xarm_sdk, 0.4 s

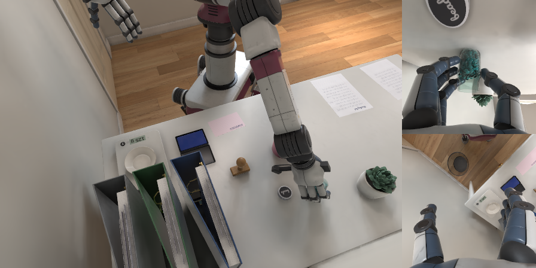R 511 -135 350, 0 0 -100, 0 100 0, 126, tips 0 -75 145, 23 74 147, 0 74 147, -23 74 147. L 596 574 47, -8 52 -85, -99 -15 0, 41, tips 0 31 145, 23 -25 147, 0 -28 147, -23 -13 147. Camera 969 422 729, -48 -31 -82, -45 89 -6
right.set_servo_cartesian([511.0, -134.7, 349.8, 180.0, 0.1, -180.0])
right.set_gripper_position(850)
right.move_thumb(0.0, -75.3, 145.1)
right.move_index(23.0, 73.6, 146.7)
right.move_middle(0.0, 73.6, 146.7)
right.move_ring(-23.0, 73.6, 146.7)
left.set_servo_cartesian([595.5, 574.4, 47.3, -180.0, 31.9, -81.2])
left.set_gripper_position(278)
left.move_thumb(0.0, 30.7, 145.4)
left.move_index(23.0, -25.4, 146.8)
left.move_middle(0.0, -28.3, 146.8)
left.move_ring(-23.0, -13.5, 147.1)

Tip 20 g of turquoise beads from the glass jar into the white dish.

left.set_servo_cartesian([595.3, 574.4, 48.1, -180.0, 31.9, -81.2])
left.set_gripper_position(155)
left.move_thumb(0.0, 17.5, 142.2)
left.move_index(23.0, -19.4, 145.8)
left.move_middle(0.0, -22.3, 145.8)
left.move_ring(-23.0, -8.9, 145.0)
